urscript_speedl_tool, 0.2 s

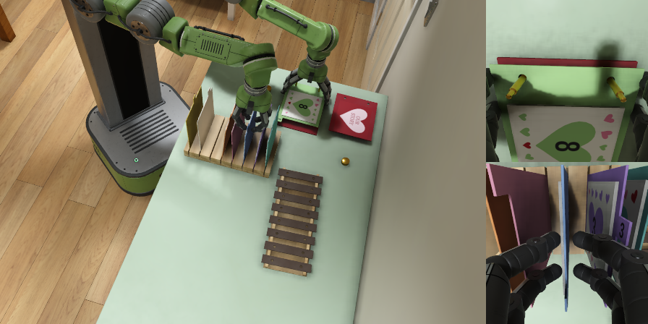R 82 1058 773, -1 100 0, 96 0 -27, 10, tips 19 -13 147, 18 13 146, -18 14 147, -18 -13 147. L 282 1198 1009, -1 100 0, 96 1 -28, 126, tips 18 74 146, 18 -75 146, -18 -76 146, -18 74 146. Base. Camera 1219, 5 85 52, 100 -6 0

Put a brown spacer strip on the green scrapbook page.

speedl(in_tool([0.000, 0.000, 0.000, 0.00, 0.00, 0.00]), a=5) # right
rq_move(251) # right
set_thumb([0.000, 0.005, 0.000]) # right
set_index([0.000, 0.000, 0.000]) # right
set_middle([0.000, 0.000, 0.000]) # right
set_ring([0.000, 0.000, 0.000]) # right
speedl(in_tool([0.002, 0.002, 0.027, 0.00, 0.00, 0.00]), a=5) # left
rq_move(0) # left
set_thumb([0.000, 0.025, -0.005]) # left
set_index([0.000, -0.036, -0.015]) # left
set_middle([0.000, -0.031, -0.015]) # left
set_ring([0.000, 0.035, -0.010]) # left
set_base([0.000, 0.000, 0.00])
